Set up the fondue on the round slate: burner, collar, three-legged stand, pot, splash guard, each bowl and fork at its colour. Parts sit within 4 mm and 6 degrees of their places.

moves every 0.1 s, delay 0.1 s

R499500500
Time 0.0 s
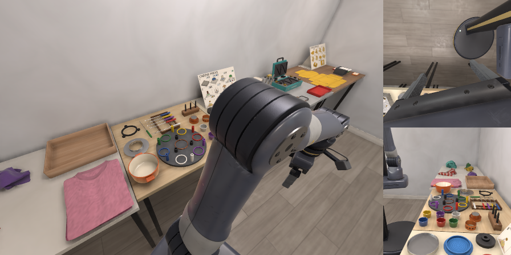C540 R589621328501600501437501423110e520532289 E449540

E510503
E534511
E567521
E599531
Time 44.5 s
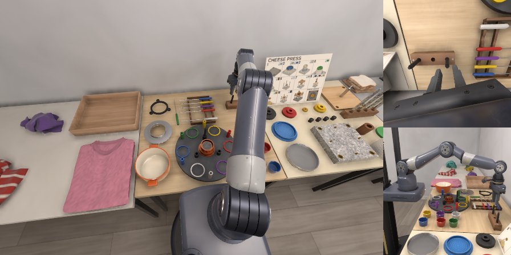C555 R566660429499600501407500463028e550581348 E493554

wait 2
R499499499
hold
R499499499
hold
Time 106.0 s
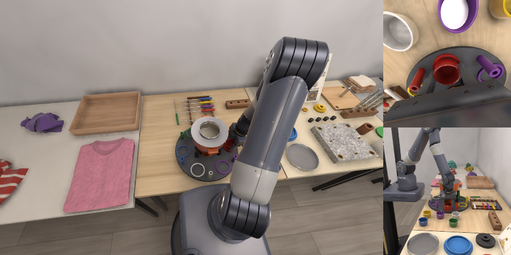C554 R552683352481598498511501401060e553547323 E493554

hold
hold
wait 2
R502487499501500496500
R505475500501500492500
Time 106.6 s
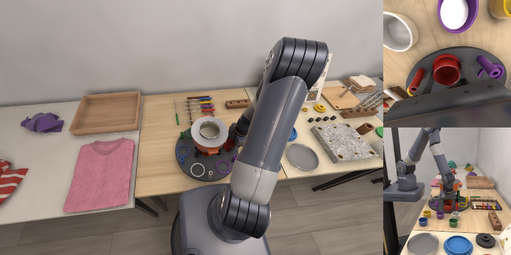C554 R552682351482598498511500401068e552545322 E493554

R514469503502501487500
R525470509502501483500
R532480516502500481500
R534495522502500481505
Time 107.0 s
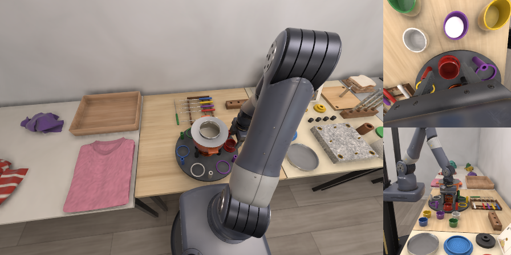C554 R560670354502600501510501401068e547538314 E493554

R531510527502500482500
R527518529502500483500
R520518525502499486500
R514515519502499490500
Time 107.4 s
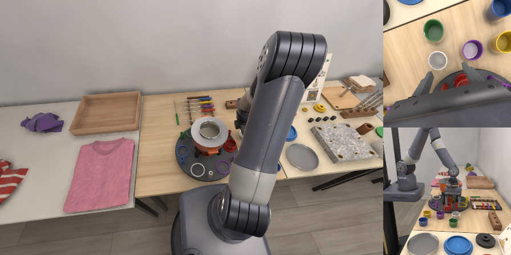C554 R572674365528596504511501401073e547546324 E493554

R507508509501500495500
hold
hold
R500500499
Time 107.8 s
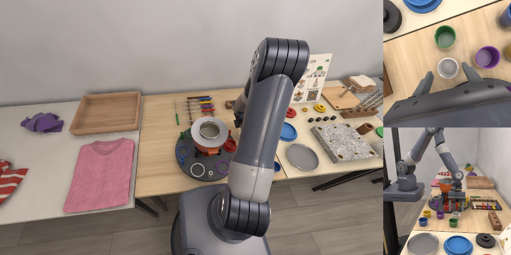C554 R575677369534594505511501401073e547548327 E493554

hold
hold
hold
R500500498
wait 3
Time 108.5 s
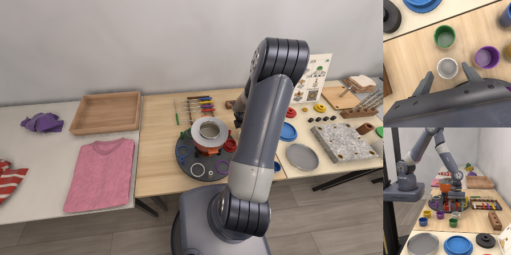C554 R575677369534594505511501401073e547548327 E493554

R502508499
R503517499
R503520500
R503516500
R502511499
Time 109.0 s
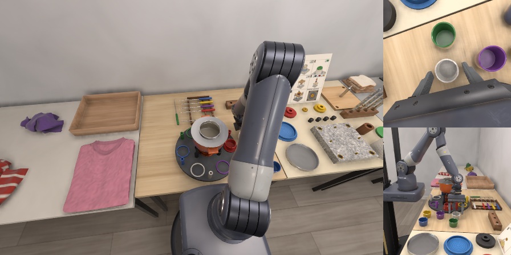C554 R576685369534594504511501401073e548553331 E493554

R501506500
R501503500
hold
hold
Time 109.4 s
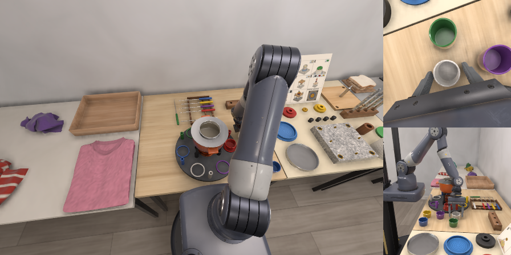C554 R577687369534594505511501401073e549555333 E493554

R500499499500500500472
hold
hold
hold
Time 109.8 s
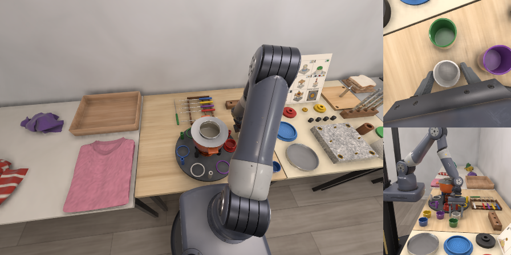C554 R577686369534594505511501401059e549555333 E493554

hold
hold
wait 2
R498490492
R495480483
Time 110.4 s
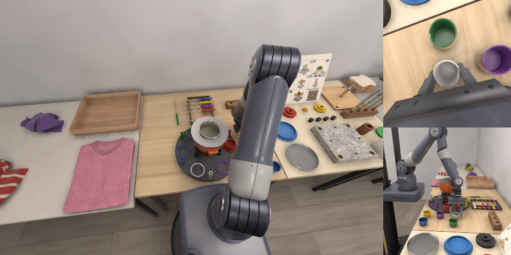C555 R576685368534594504511501401057e549553331 E493554

R492470476
R490464471500501500500
R487460466
R485461465
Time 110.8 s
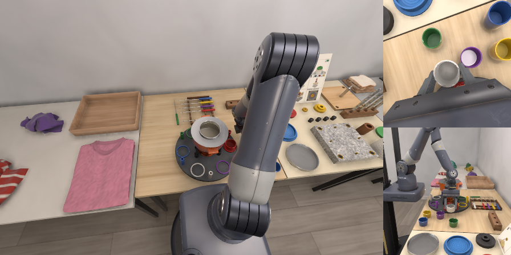C554 R572670356534594505510501401057e544540317 E493554

R483461464
R481462463500499500500
R477465463
R474467464499499501500
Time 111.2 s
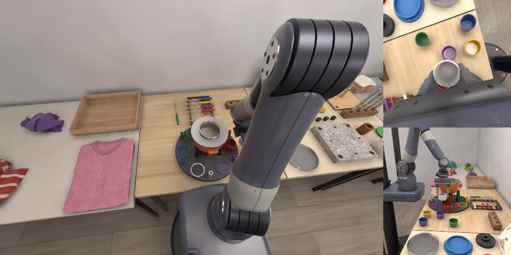C554 R563654340534594506511502401057e537528293 E493554

R471470465499498501500
R467472464500498500500
R463475465500498500500
R461478467499497501500
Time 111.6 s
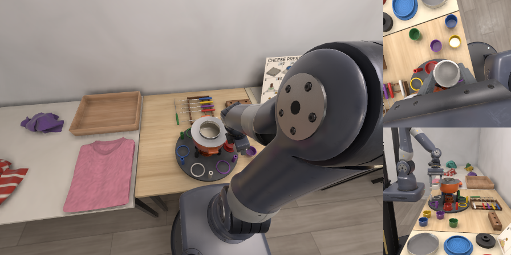C554 R547641323534594507515502401057e534524266 E493554

R459483470499497501500
R455488471499498500500
R452497475499498501500
R450505479499497501500
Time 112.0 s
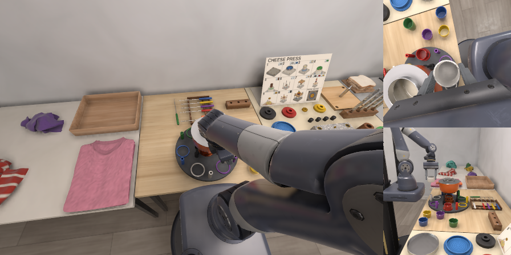C554 R530637313534594508518502402057e541525255 E493554

R452516488
R456525496499498501500
R464535505
R472541511500499501500
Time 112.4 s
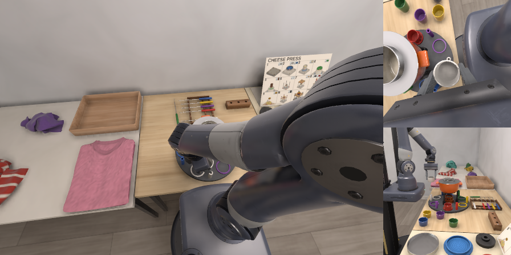C554 R512647310533594508522501402057e528524272 E493554

R481547516
R489548517500499500500
R497548516
R503543512500499501500
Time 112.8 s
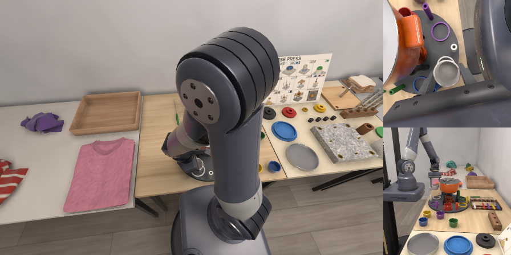C554 R506667317534594508522500403057e506533293 E493554

R507535507
R507524503
R505513500
hold
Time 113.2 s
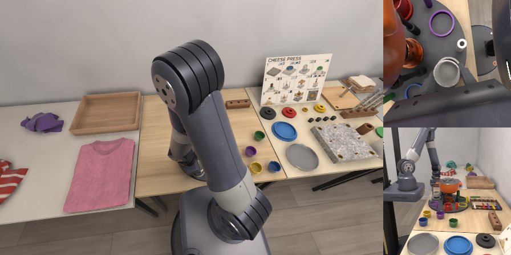C554 R508679319533594508523501403057e498541304 E493554

hold
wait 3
R502499500
hold
hold
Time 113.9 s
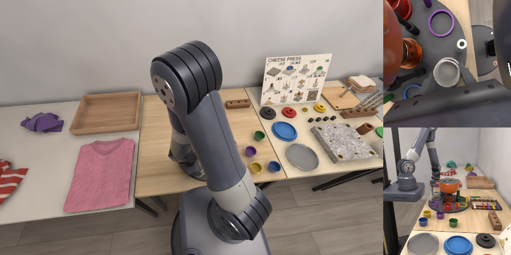C554 R509679319533594509523501403057e498541304 E493554

hold
R501500500
R501501500
R501503500
R501505500
R501505500
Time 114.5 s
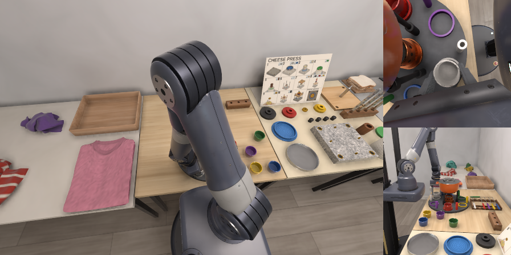C554 R509680319533594508523501403057e497542306 E493554

R500505500
R500505500
hold
hold
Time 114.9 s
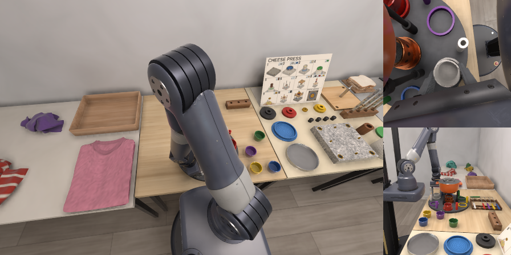C554 R509682319533594508523501403057e496544307 E493554

hold
R501500500501499500511
hold
R501500499500500500500
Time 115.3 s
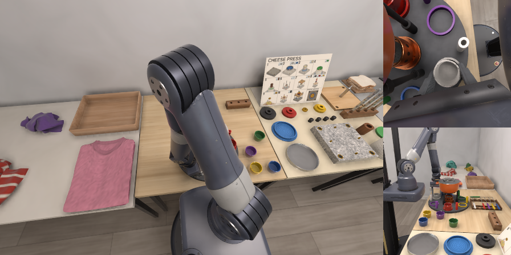C554 R509682319533594510524502403068e495544307 E493554

hold
hold
hold
R498487498500501499500
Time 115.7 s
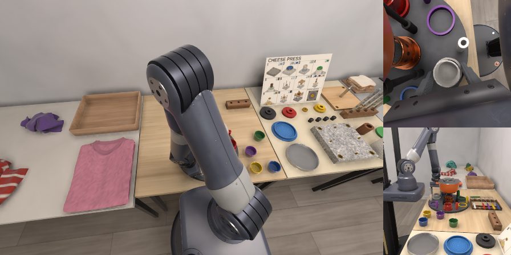C554 R509682319533594509523501403068e495544307 E493554

R496473495501502499500
R498460493502503498500
R501450491503504497500
R502445488504505497500
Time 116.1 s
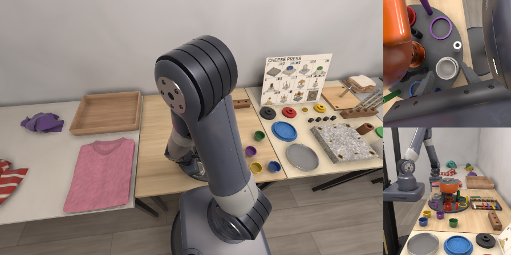C554 R508663316536592511519504402068e506532292 E493554

R506446486505506498505
R515448487505507498500
R526452489504508498500
R539463495501510498500
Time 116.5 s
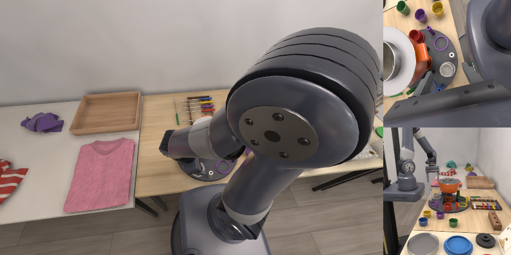C554 R515642310540591512508510401073e529524270 E493554

R549476501499513499500
R552495507498514500500
R553510510497514500500
R551519511497513500500
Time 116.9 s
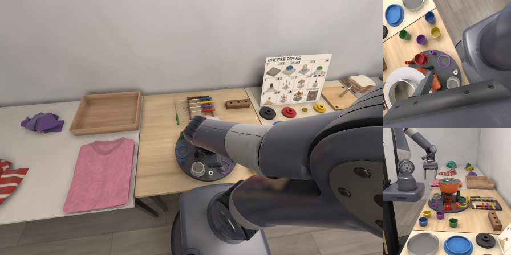C554 R534640313540592502490507401073e537524262 E493554

R551523510497514500500
R550525508498514500500
R550527508498514500500
R549526507498513500500
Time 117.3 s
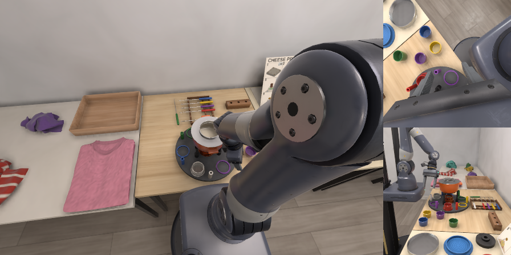C554 R556651316538592490470502405073e534525279 E493554

R550527507499512500500
R550527507500512499500
R550528506499512499500
R549528506499511499500
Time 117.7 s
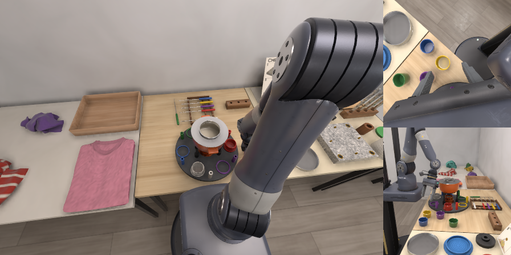C554 R579664319535591480451500413073e546531299 E493554

R548527506500510499500
R547526506500509499500
R542523505500507499500
R533519504500506498500
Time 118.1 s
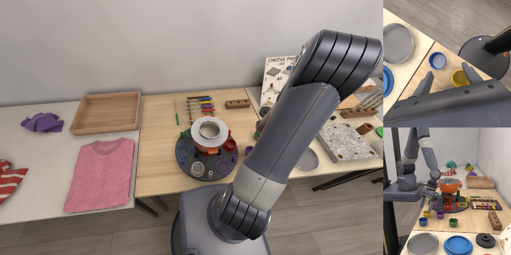C554 R598674321533591475440500420073e561541311 E493554

R524514503500505498500
R513508501500503499500
hold
hold
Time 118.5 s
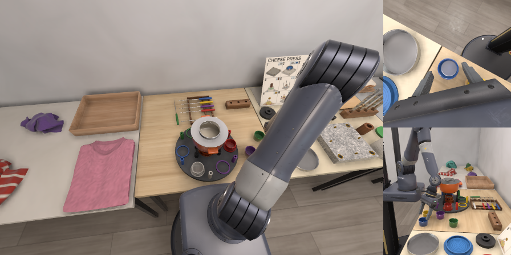C554 R603677322533591474437501422073e567545314 E493554

hold
hold
hold
R499500500
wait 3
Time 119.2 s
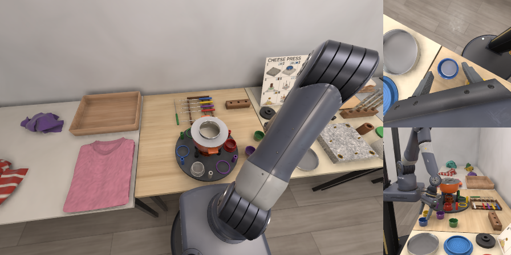C554 R603677322534591474437501422073e567545314 E493554

R501509498
R502518497
R503519498
R502516498
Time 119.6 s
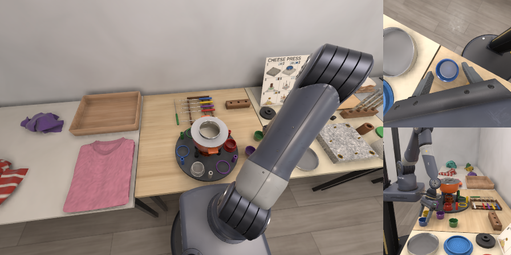C554 R604683321534591474437501422073e570549317 E493554

R501511498
R501507498
R501503499
hold
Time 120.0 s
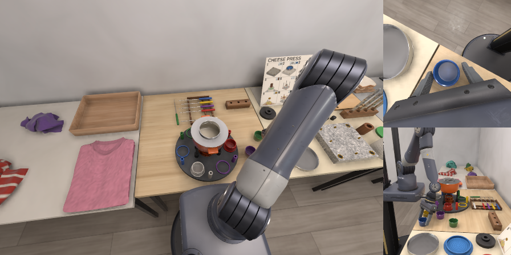C554 R604686320534591474437501422073e572552319 E493554

hold
R500499500500500500472
hold
hold
hold
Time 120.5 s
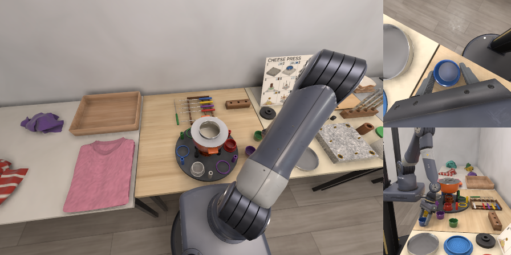C554 R604686321534591474437501422056e572552319 E493554

hold
hold
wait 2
R496489498
R492477498
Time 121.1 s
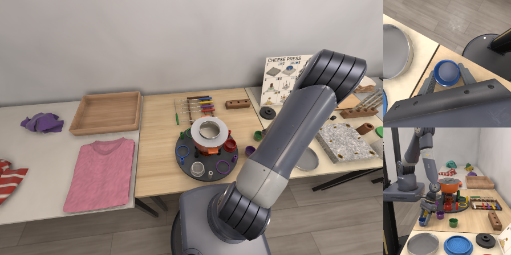C554 R603683320534591474437501422056e571550318 E493554

R486469497
R479466496
R470464494
R463464493
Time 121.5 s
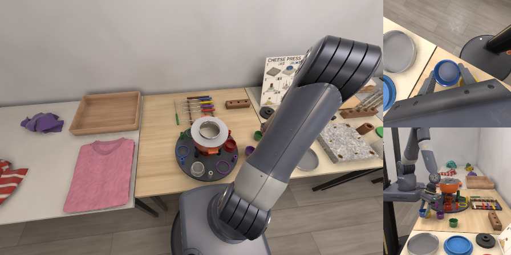C554 R594670319534591474438501422056e559539309 E493554

R458466493
R455468493
R454471493
R453473493500501501500
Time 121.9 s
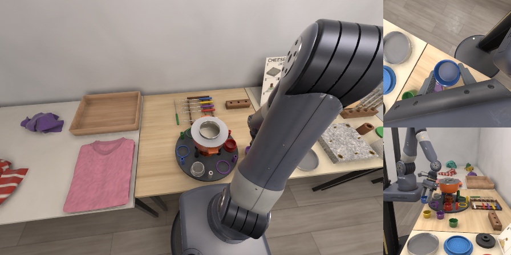C554 R573655316534591475438501422055e543529294 E493554

R451474493
R450475493
R449476493
R450479494
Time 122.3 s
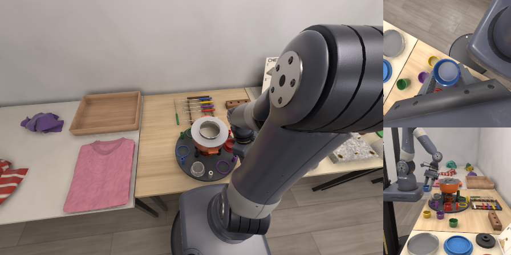C554 R551644313533591475437501422055e534525278 E493554

R449481496
R448482497
R447486499
R445490501
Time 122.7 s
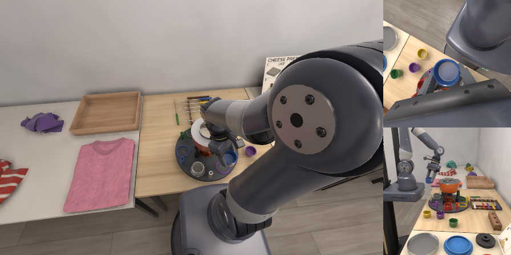C554 R528637312533591475437501422055e532524272 E493554

R445495504
R445500507
R447508512
R451515517
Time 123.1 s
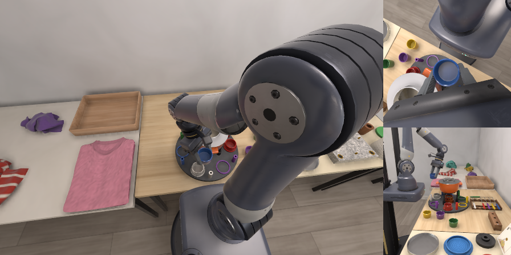C554 R507638315533591474437500422055e523526281 E493554

R458522522
R463527527
R471533531
R480537533
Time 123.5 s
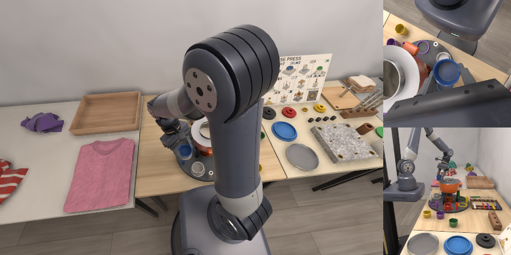C554 R490651327533591474437500422055e508533297 E493554

R488541533
R494544533
R500544528
R504542522
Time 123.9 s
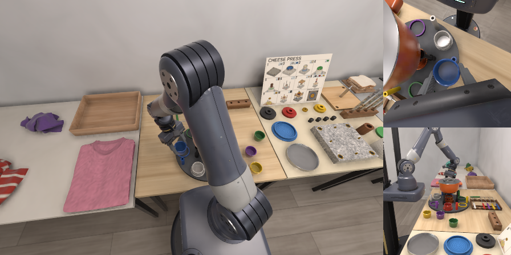C554 R488669340532591473437500422055e499546314 E493554

R506534515
R506525509
R503511504
hold
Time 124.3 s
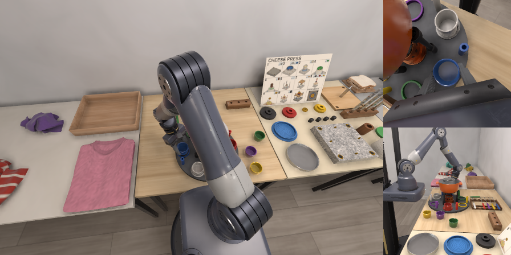C554 R489678344532591474437500422055e496554321 E493554

hold
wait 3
R502499499
hold
hold
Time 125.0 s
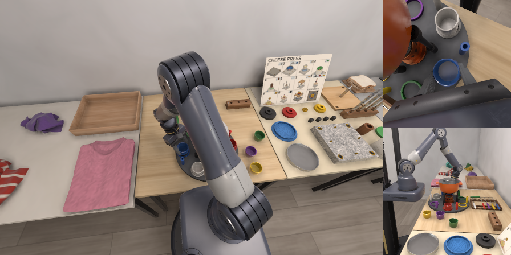C554 R490678343532591474437500422055e496554321 E493554

hold
R501499500500500499500
R501499500499500498500
R500500500498499498500
R500502500
